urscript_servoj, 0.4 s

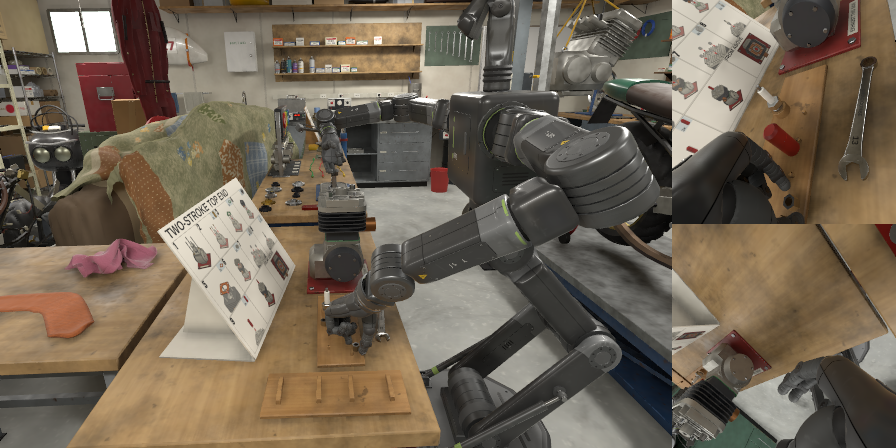R joints 103 71 -110 81 -32 88 -101, 410 -303 265, -26 97 0, 2 1 -100, 66, tips 15 6 124, 24 87 125, 6 88 126, -10 40 66, -21 39 59. L joints 100 86 -133 108 113 -26 -51, 352 368 23, 0 -1 -100, -65 76 0, 13, tips 15 -27 125, 15 -66 125, 7 -43 75, -10 -40 66, -21 -39 59. Torso joints 296. Base. Camera 364 1035 499, 3 -94 -33, -100 -3 -2
servoj([1.8032, 1.2329, -1.9163, 1.4194, -0.5608, 1.5436, -1.7650]) # right
rq_move(79) # right
set_thumb([0.015, 0.006, 0.124]) # right
set_index([0.024, 0.087, 0.125]) # right
set_middle([0.006, 0.088, 0.126]) # right
set_ring([-0.010, 0.040, 0.066]) # right
set_little([-0.021, 0.039, 0.059]) # right
servoj([1.7411, 1.4989, -2.3145, 1.8870, 1.9638, -0.4532, -0.8836]) # left
rq_move(221) # left
set_thumb([0.015, -0.027, 0.125]) # left
set_index([0.015, -0.066, 0.125]) # left
set_middle([0.007, -0.043, 0.075]) # left
set_ring([-0.010, -0.040, 0.066]) # left
set_little([-0.021, -0.039, 0.059]) # left
set_torso([0.296])
set_base([0.000, 0.000, 0.0000])

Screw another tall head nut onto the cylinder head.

set_thumb([0.014, 0.006, 0.125]) # right
set_middle([0.006, 0.088, 0.125]) # right
set_ring([-0.010, 0.040, 0.065]) # right
servoj([1.7378, 1.4979, -2.3156, 1.8840, 1.9691, -0.4506, -0.8902]) # left
rq_move(245) # left
set_thumb([0.015, -0.033, 0.125]) # left
set_index([0.015, -0.061, 0.125]) # left
set_little([-0.021, -0.039, 0.060]) # left
set_base([0.000, 0.000, 0.0002])
